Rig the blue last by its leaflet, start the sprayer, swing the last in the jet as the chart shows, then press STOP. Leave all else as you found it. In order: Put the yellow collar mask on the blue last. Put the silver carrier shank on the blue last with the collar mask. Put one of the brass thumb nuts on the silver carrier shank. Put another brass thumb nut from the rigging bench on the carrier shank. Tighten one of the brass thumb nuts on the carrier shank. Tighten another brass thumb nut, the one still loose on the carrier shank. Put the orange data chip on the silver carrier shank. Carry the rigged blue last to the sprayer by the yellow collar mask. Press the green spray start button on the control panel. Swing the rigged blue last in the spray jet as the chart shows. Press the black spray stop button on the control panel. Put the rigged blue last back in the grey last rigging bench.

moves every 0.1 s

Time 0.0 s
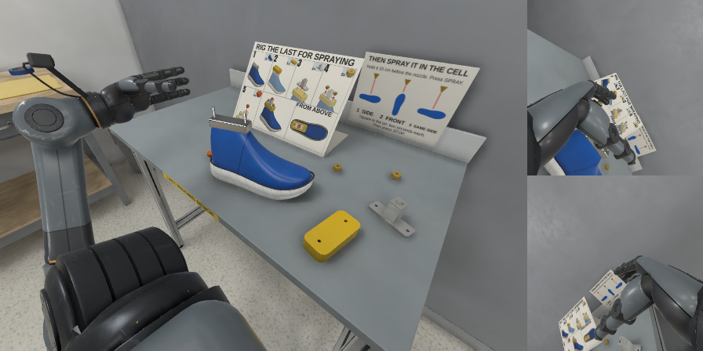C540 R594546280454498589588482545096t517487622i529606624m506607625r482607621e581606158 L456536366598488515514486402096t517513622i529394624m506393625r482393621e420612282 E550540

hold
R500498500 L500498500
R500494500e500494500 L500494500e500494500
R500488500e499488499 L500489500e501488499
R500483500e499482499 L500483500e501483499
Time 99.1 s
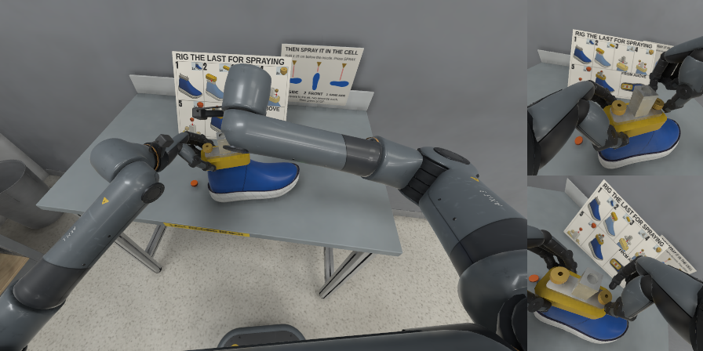C552 R488598358500600500497500600015t515523624i525565625m506544575r487540567e573575307 L465607350570571514520500402051t517488624i527420625m506420625r485427621e394605245 E496551

R483500499i500501500
R482500497
R484500494t505505499
R494500482t506507499
R504500476t503505499
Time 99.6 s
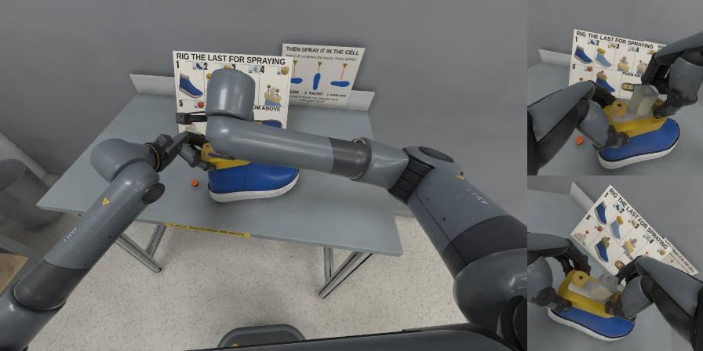C552 R482598352500600500497500600013t518526623i525567625m506544575r487540567e568576308 L465607350570570514520500402051t517488624i527421625m506420625r485427621e395605244 E496551

R512500488t500501500e514502496
R515500500t499499501
R519500503
R519501508t499499500i500496499
R511501520i499492499
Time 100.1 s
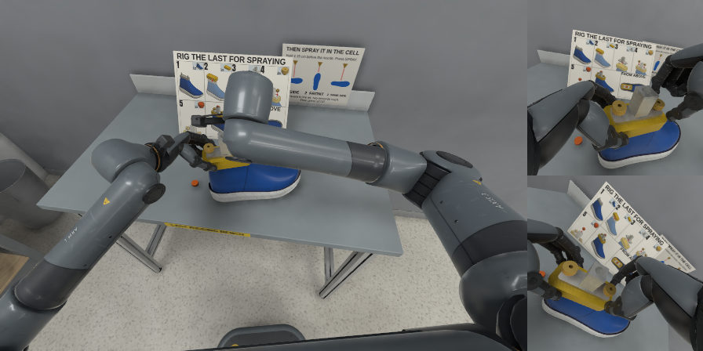C552 R489598353500600500497500600015t517526624i526570625m506544575r487540567e574577306 L465607350570570514519501402051t516488624i527421625m506420625r485427621e395605245 E496551

R498500523i499492498
R487499512i500498500
R482500500i500501500
R481500497
R484500494t505506500
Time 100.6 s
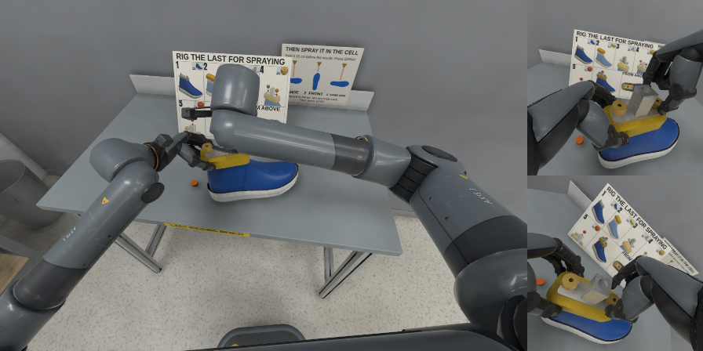C552 R483597357500600500497500600018t514521624i525567625m506544575r487540567e569575308 L465607351569571514520500402051t517488624i527420625m506420625r485427621e395605245 E496551

R494500482t505508499
R505500476e509503497
R513500487t500501500
R516499500t499498500
R519500504
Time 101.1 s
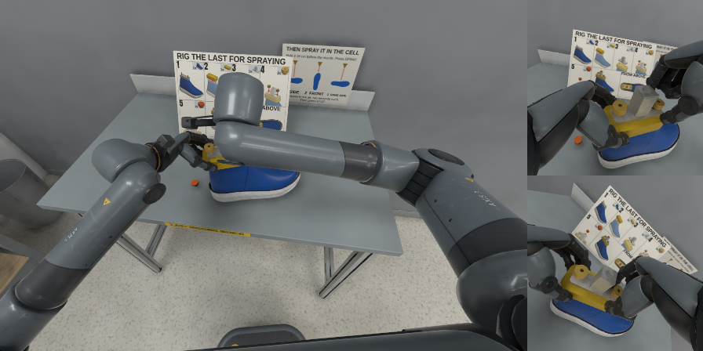C552 R485597351499600500496500600014t517526623i526570625m506544575r487540567e572576307 L466606350570570514519500402051t517488624i527421625m506420625r485427621e395605245 E496551

R519501508
R513501520i500495499
R500500524i499492499
R487499513i500497500
R482500500t500501500i500500501
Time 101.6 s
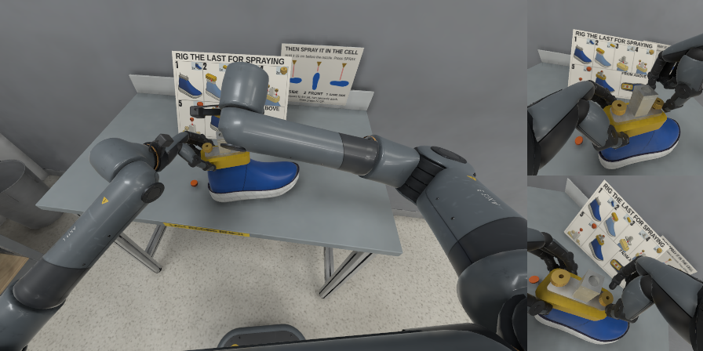C552 R486597358500600500497500600016t513522623i525566625m506544575r487540567e571575307 L465607350569571514520500402051t517488624i527421625m506420625r485427621e394605245 E496551

R480500497t503504500i500501500
R483501493t506504501
R492502481t510506501
R503501477t507507500e508503497
R512500487t501502500
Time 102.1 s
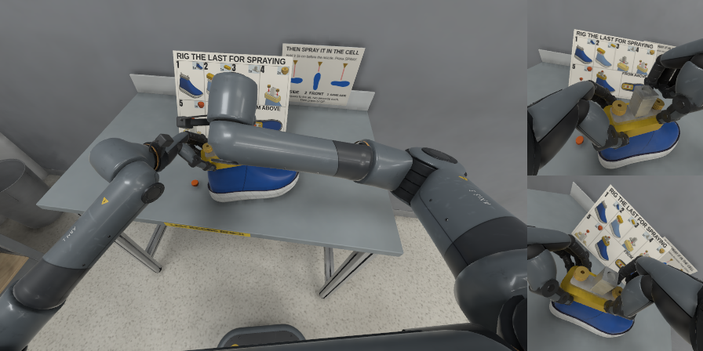C552 R483597351500600500497500600013t519527624i525569625m506544575r487540567e569576308 L465606350570570514520500402051t517488624i527421625m506420625r485427621e395605245 E496551

R516499500t499499500
R519500503t498498500
R518501507i500495499
R510501519i499492499
R497500524i499492499
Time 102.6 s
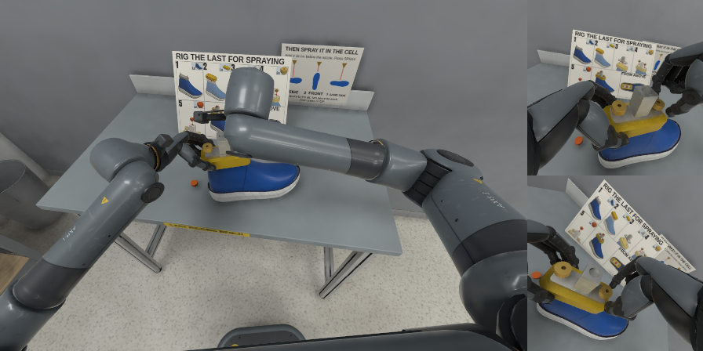C552 R489597357500600500497500600013t517525624i525567625m506544575r487540567e574576306 L465606350569571514519500402051t516488624i527421625m506420625r485427621e394605245 E496551

R486500512i500498500 Lt506460489
R482500499i500501500
R481499497t503503499
R484500493t506504500
R492501480t509506500
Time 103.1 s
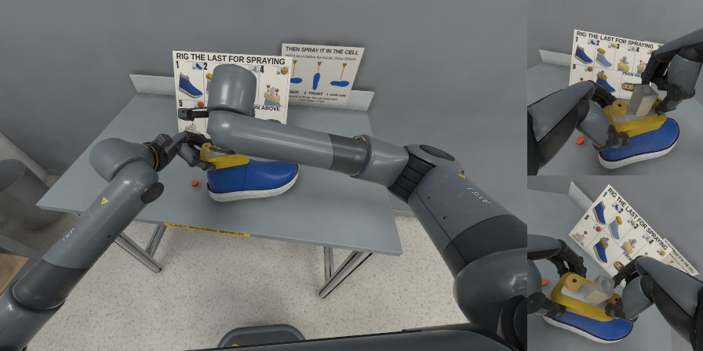C552 R482597356500600500497500600015t516524624i525567625m506544575r487540567e568575308 L465607350569571514520500402051t518488624i527420625m506420625r485427621e395605244 E496551

R503500476t505505499
R512500488t501501500e513501496
R516499500t499499500
R520500503
R516501504i500496499
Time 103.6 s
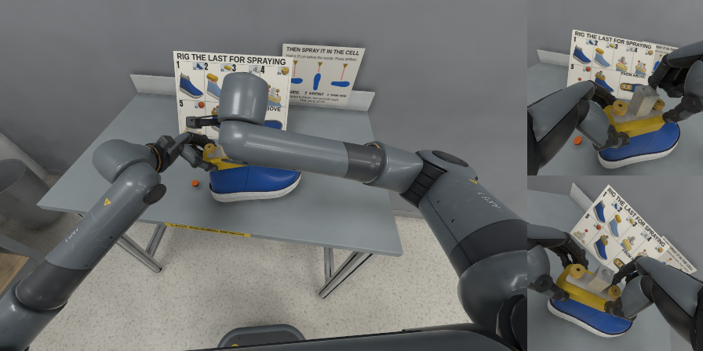C552 R488597352499600500496500600017t517526624i526574626m506544575r487540567e573577306 L466607350570570514519501402051t517489624i526421625m506420625r485427621e395605244 E496551

R504501508i499492499
R491500509i499490498
R489500506i499492499
Ri500495499
hold
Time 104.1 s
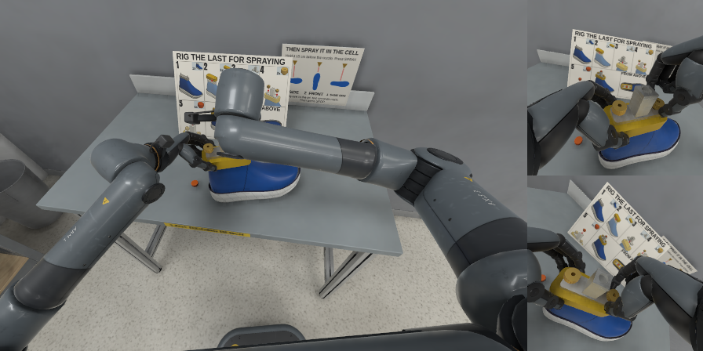C552 R486598355500600500497500600012t517525624i525564624m506544575r487540567e571576307 L465607350570570514519500402051t517488624i527421625m506420625r485427621e395605245 E496551

Ri500499500
hold
Ri500500499
Ri500500499
Ri500501500
R500500500500494500500
R500500500500486500500
